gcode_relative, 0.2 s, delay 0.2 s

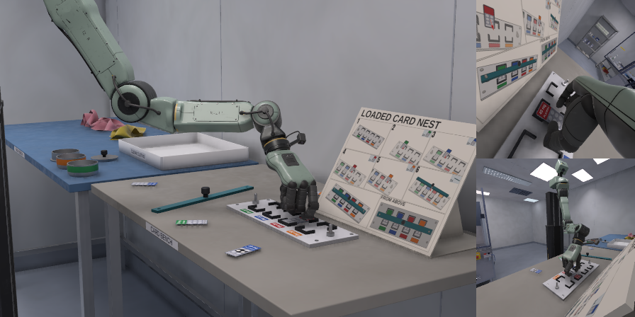R 617 -343 871, -2 0 -100, 21 -98 -1, 21, tips 22 28 129, 23 83 131, 8 53 78, -13 51 69. Base. Camera 46 -1860 1326, 26 95 -19, 96 -27 -1

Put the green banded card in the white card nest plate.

G91 G1 X-26.6 Y10.1 Z7.3 A-3.0 B-4.4 C-1.5 S28.6
M100 (middle) 0.0 -0.1 3.0
M100 (ring) 0.0 -0.9 2.8
